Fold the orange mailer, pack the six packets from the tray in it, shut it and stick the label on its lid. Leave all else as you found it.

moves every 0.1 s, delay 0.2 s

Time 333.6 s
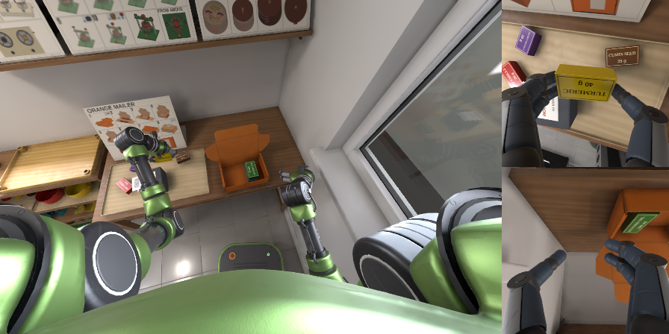C560 R549669341485571569405508471055t500463645i512535646m488535647e567652217 L395677363470592525594524523069t500543645i512457647m488457647e430649274 E498560

L543500476509556526500
L541500476509555525500
L540500477508556525500
L539500478508556526500
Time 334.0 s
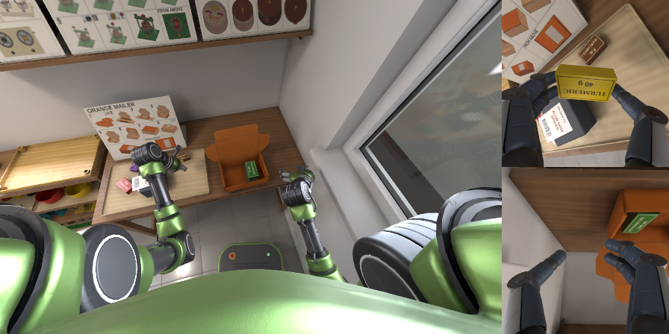C560 R549669341485571569405508471055t500463645i512535646m488535647e567652217 L410676355471576557576555465069t500543645i512457647m488457647e441655257 E498560

L539501479508556526500
L539501481507556526500
L539500484507556526500
L539500488507556526500
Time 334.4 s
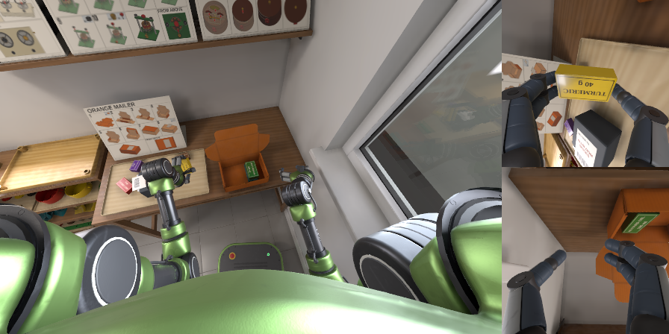C560 R549669341485571569405508471055t500463645i512535646m488535647e567652217 L425676348496564577517576438069t500543645i512457647m488457647e448656241 E498560

L540500494507556526500
L541500499506556526500
L542499504506556527500
L544500508506555527500
